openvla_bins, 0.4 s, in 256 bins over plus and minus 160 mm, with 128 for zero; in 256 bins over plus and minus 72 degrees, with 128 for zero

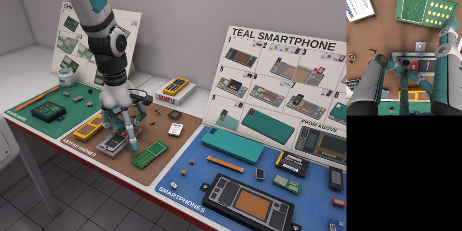R -139 33 722, 5 81 58, -100 9 -3, 13, tips 0 -15 133, 108 -35 134, 9 12 133, -9 12 133, -109 -35 133. Camera 472, -1 -81 -58

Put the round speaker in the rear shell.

158 103 151 127 105 115 33 128 127 128 128 128 128 128 129 128 127 129 128 127 128 127
